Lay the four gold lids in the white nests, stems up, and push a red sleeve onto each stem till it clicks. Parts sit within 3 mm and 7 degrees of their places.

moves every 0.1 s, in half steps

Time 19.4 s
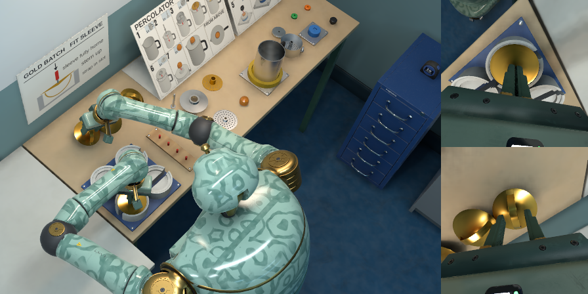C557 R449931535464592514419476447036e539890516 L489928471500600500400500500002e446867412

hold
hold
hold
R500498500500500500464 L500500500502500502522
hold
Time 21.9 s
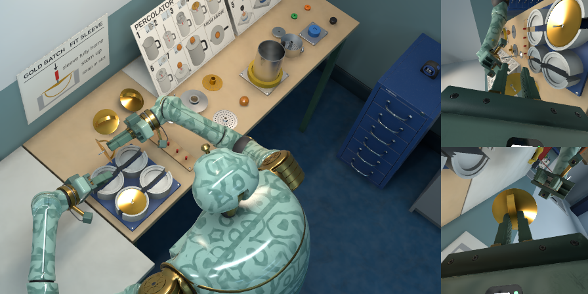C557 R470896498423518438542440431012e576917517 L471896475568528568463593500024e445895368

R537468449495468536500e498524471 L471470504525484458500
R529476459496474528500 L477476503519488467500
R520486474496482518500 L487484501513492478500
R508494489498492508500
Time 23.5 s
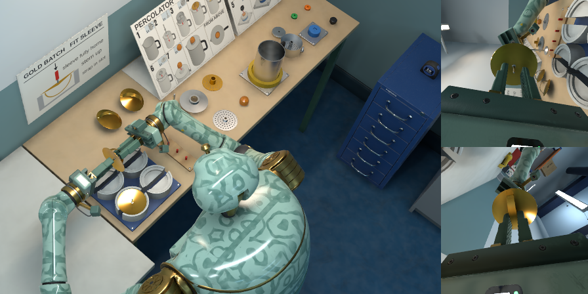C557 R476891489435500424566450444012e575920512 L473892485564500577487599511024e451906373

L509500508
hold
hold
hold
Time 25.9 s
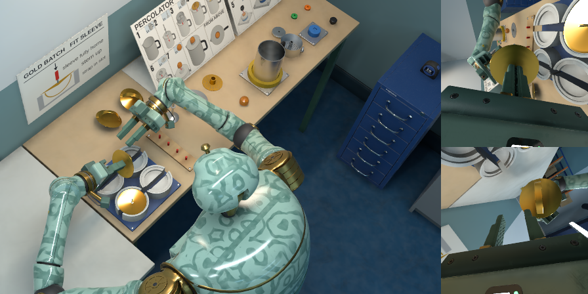C557 R479897507438538431562468428036e576906527 L482898487565540565454588491002e443891380

R494526566555500483500 L541526509469512542500
R494526568557500481500 L541526509469514542500
R494524568557500481500e472454519 L539524508471514543500
R496522569555500483500 L539522508471514541500
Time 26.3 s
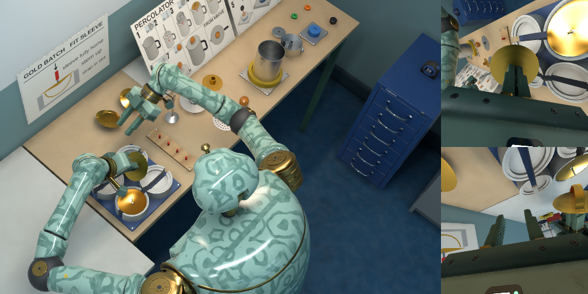C557 R477904522446570453560492420036e571895533 L491904489552572546427566480002e441877395

R496522569555500483500 L539520508471512541500
R495522571557500483500 L540520506471512543500
R496522569557500483500 L538520506471514543500
R495526571555500483500 L536522505469514540500
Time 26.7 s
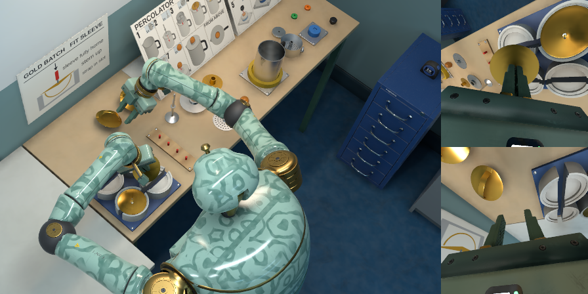C557 R476909537457589486561518423036e566888534 L499909490529593523409534477002e447862415

R493530570555500483500 L535528507471512541500
R495528564552500484500 L533530507473512539500
R498520551541500488500 L526524503479510530500
R498514530528500492500 L518516502488506520500
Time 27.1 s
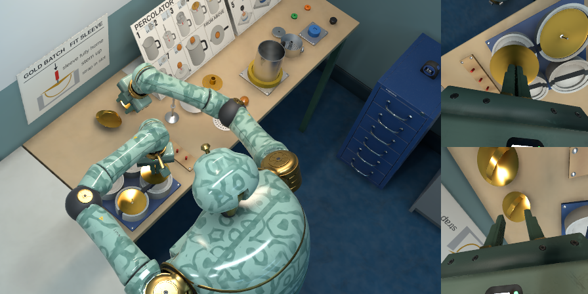C557 R475915552467593519565537433036e561886533 L505916492503600502402503481002e462853432

R498506512
R498502500504500499500
hold
L502500498
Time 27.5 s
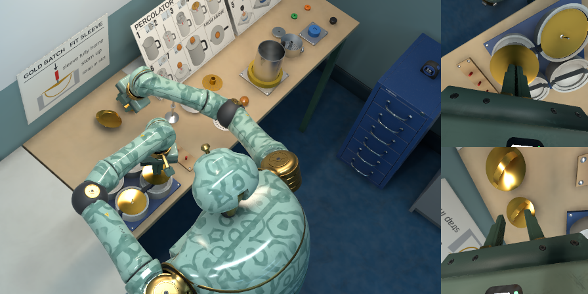C557 R475916553469592525566540436036e561886533 L506917492499600500402499482002e464852433

hold
hold
R498502500491504502500 L500506498
R496506501481512502500 L500516498500502500500
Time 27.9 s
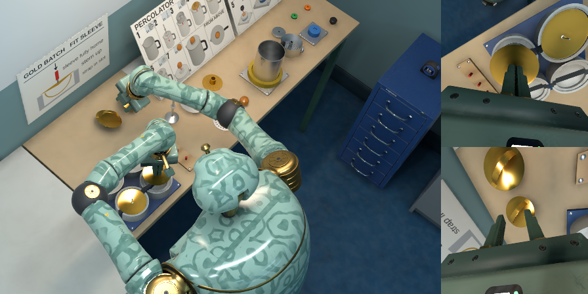C557 R475916553469593522563537432036e560886532 L506918492499600500402499482002e464853433

R492512500471522504500 L500526498
R488516499460528504500 L500532498
R485516501454532505500 L500534498
R484516501454534507500 L500532500
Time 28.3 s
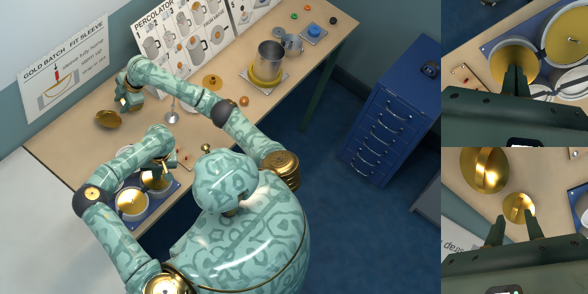C557 R472920554469595500545515412036e556885531 L506925492500600500401500483002e464857434

R485516501454532507500 L500524500
R485514501454532507500 L500516500
R484514501456532505500 L500508498
R484516501458530504500
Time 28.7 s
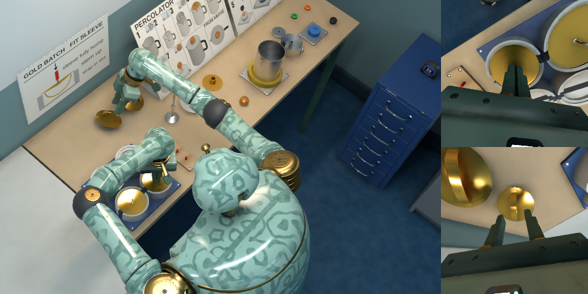C557 R468924554462590476523484404036e550882528 L506928492500600500401500483002e464860434

R482522496471522504500
R481528492485512503500
R485528493
R489520494500502500500
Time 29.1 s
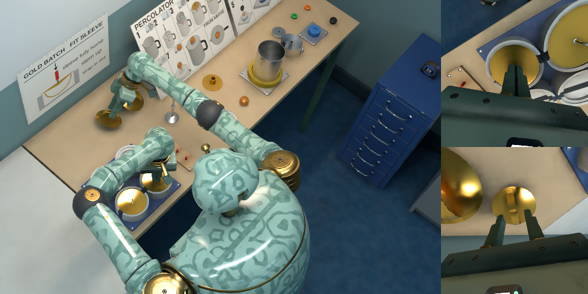C557 R465929553459586469515473405036e544880525 L506928492500600500401500483002e464860434

R495512495
hold
hold
R500498500
hold
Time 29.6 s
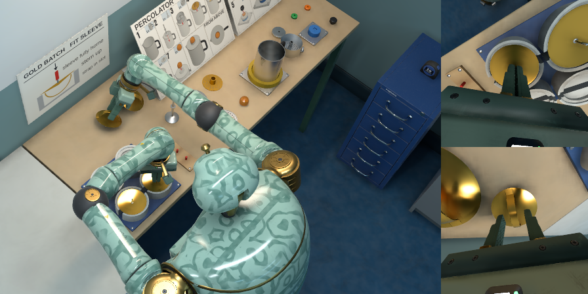C557 R464930552459586470515473405036e543880524 L506928492500600500401500483002e464860434

R500498500500500500464 L500502498500500500522
hold
R500498498
hold
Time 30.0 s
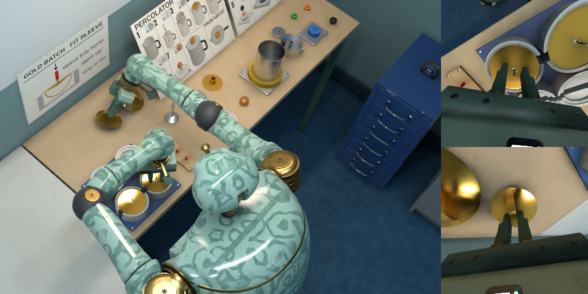C557 R464930552459586470515473405012e543880524 L506929491500600500401500483024e464860434

R502496498 L500496500
R500478498495500503500 L500478500
R498454498490500508500 L500454498
R499450494488500510500 L495452495506498493500e479484481
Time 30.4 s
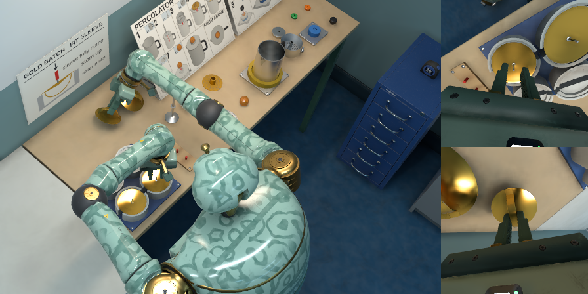C557 R464924552456583466515470406012e544879525 L506922492500600501401500483024e464857434

R501462488486500509500 L487464493513496486500
R501462474481502512500 L471470490521494476500
R505454458476502517500 L462466486528492465500
R511452439471502522500 L459466483533492460500
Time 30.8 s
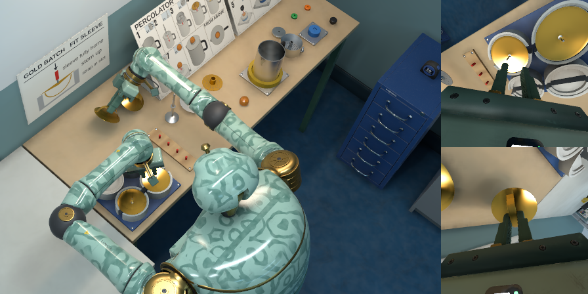C557 R464915545447572455518458411012e550884527 L499915489521596519405524480024e451860421

R514458423466500524500 L457468483535492460500
R518462416466500524500 L455470482533492460500
R518464414466500524500 L455470482533492458500
R518464414466500524500 L455470482533490458500
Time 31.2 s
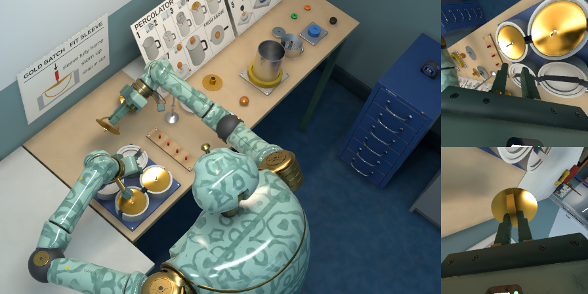C557 R468908528436549442525442423012e562899527 L490908486546578543419556485024e441874397

R518464414466500524500 L453468482535490460500
R518464414466500524500 L453466482535492460500
R518464416466502524500 L453466482535492458500
R518464416466502524500 L453464482533492458500
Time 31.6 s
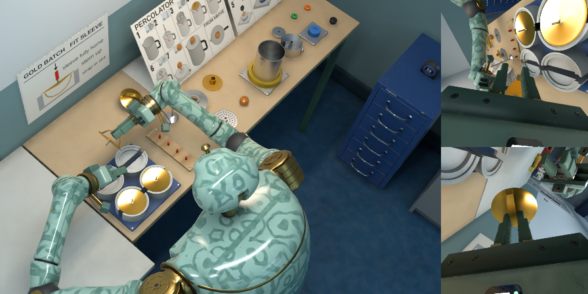C557 R471900510428523434535430438012e571913519 L479901482561548563440580497024e441886378

R520464416466500524500 L451464480533492458500
R519464418468500524500e516558432 L449464479535490458500
R518468424471502522500e513554427 L449464479535490458500
R515474440476502517500e511540439 L457470483530492465500
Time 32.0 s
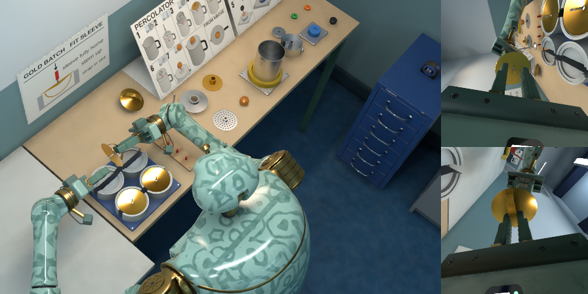C557 R475893493426496433546424454012e575925506 L468893477565512575466593515024e446898367

R511480459483500511500e505526458 L468478487522494474500e528544492
R506490479491498506500 L485488495513498486500e520530500
L496496499e507514504
L500498500500500498500
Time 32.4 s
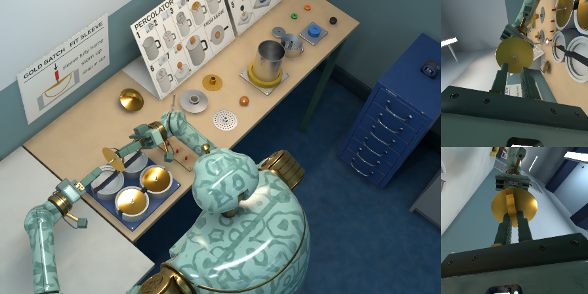C557 R476891489426489433549423459012e576928500 L465891476564500577473594522024e450904366

hold
L502498500
L512500511
L526500524
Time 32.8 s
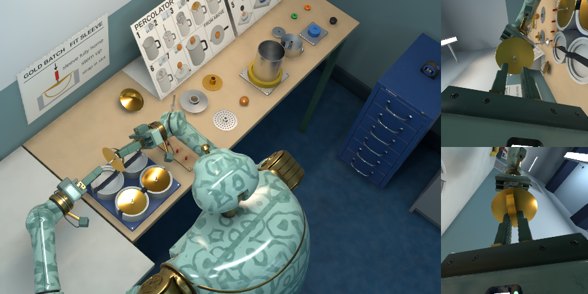C557 R476891489426489433549423459012e576928500 L466891478564500577474594522024e450904366

L535500536498498502500
L536500540
L530500533
L520500521
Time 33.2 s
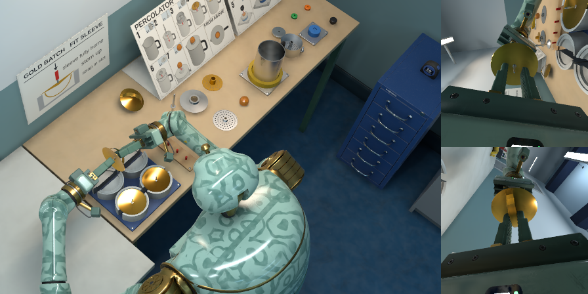C557 R476891489426489433549423459012e576928500 L473891485564501577473594521024e450905373

L510500510
hold
hold
L500498498500500500476
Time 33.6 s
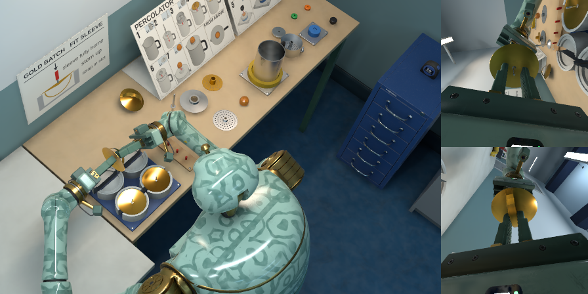C557 R476891489426489433549423459012e576928500 L474891486563501577473594521020e451906374

hold
hold
hold
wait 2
R502498500500502500524
